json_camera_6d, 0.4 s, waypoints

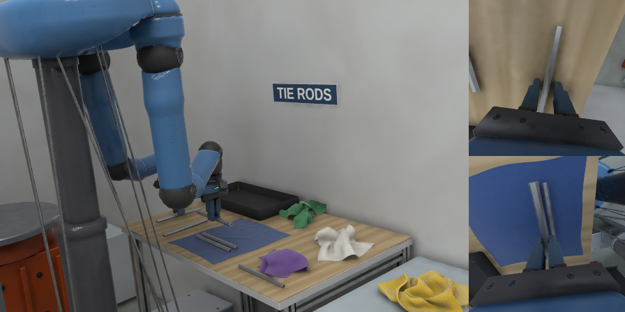R -69 203 1833, 4 96 28, -80 20 -57, 12. L -222 218 2176, 9 97 21, -57 -12 81, 29. Base. Camera 1544, -9 -97 -22
{"right": {"position": [-0.069, 0.203, 1.833], "rotation": [0.599, 0.203, -0.774, -0.800, 0.198, -0.567], "gripper": 0.012}, "left": {"position": [-0.222, 0.218, 2.176], "rotation": [-0.814, 0.198, -0.546, -0.573, -0.122, 0.810], "gripper": 0.029}, "base": [0.000, 0.000, 0.000]}

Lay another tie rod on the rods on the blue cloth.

{"right": {"position": [-0.069, 0.203, 1.833], "rotation": [0.599, 0.204, -0.774, -0.800, 0.199, -0.566], "gripper": 0.000}, "left": {"position": [-0.221, 0.230, 2.177], "rotation": [-0.814, 0.200, -0.546, -0.574, -0.129, 0.809], "gripper": 0.029}, "base": [0.000, 0.000, 0.000]}
